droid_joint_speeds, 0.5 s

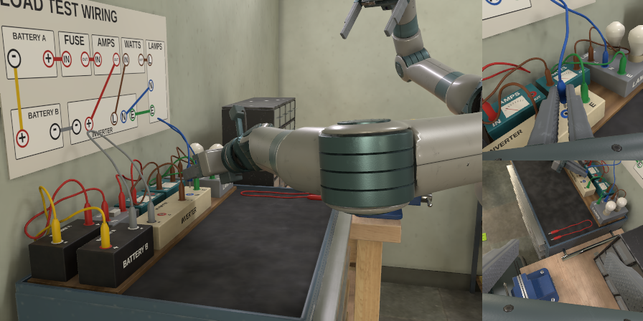R joints 116 66 -46 108 -49 105 -171, 391 -315 428, 33 55 -76, 86 -51 0, 128. L joints 90 51 -96 114 -150 30 64, 747 128 106, 76 -55 -35, -58 -81 0, 11. Torso joints 678. Base. Camera 363 1097 344, 26 -94 -20, -96 -27 -1

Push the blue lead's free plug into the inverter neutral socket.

[0.00, 0.00, 0.00, 0.00, 0.00, 0.00, 0.00, 0.00, -0.06, 0.00, 0.06, 0.00, 0.01, 0.01, -0.05, 1.00, 0.000, 0.000, 0.000, 0.000]
